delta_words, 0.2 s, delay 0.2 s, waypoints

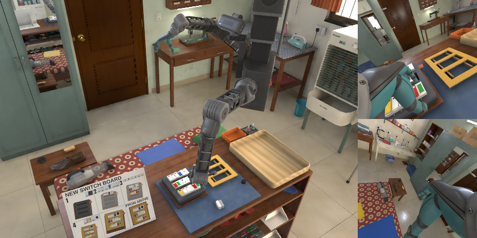R -87 728 1769, 0 100 0, -94 0 33, 96, tips 15 -12 123, 21 106 124, 4 106 125, -13 107 122. L 120 1270 1147, 22 97 11, 45 0 -89, 40, tips 15 -9 124, 15 -85 125, 6 -44 73, -10 -41 64. Base. Camera 1380, 0 58 82, 100 0 0

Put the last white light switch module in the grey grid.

R up 1 L right 60 down 30 near 70 tipaway 8 cw 7 tipright 16 open 1t500500499i500500500m500500502r500500501 B500500500
